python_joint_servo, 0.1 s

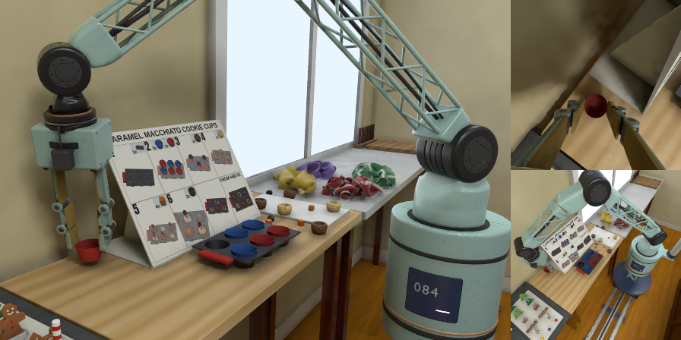R joints 39 45 83 -11 56 119, 667 -594 65, -15 -9 -99, -47 88 0, 53. Torso joints 13. Base. Camera 1216 133 397, -84 -50 -21, -52 85 2
arm.servo_j([0.688, 0.782, 1.446, -0.194, 0.983, 2.073])
arm.gripper.move(0.053)
torso.move(0.013)
base.move(0.000, 0.000, 0.000)

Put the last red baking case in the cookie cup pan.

arm.servo_j([0.681, 0.749, 1.439, -0.188, 1.026, 2.070])
arm.gripper.move(0.049)
